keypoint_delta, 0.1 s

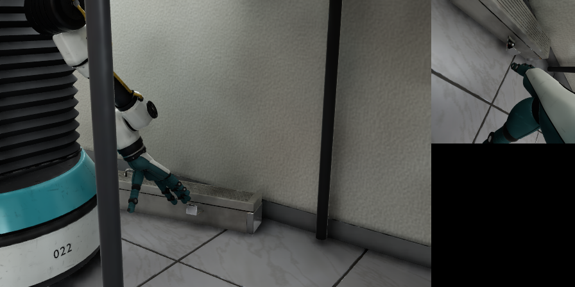R -155 528 1151, 6 89 -45, 69 29 66, 96, tips 15 -12 123, 26 138 104, 4 153 102, -17 145 97, -38 124 85. Camera 650, 0 30 95, 100 -1 0

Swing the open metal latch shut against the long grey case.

R500522500501501501501500501t500500500i500505494m500499500r500500500l500500498
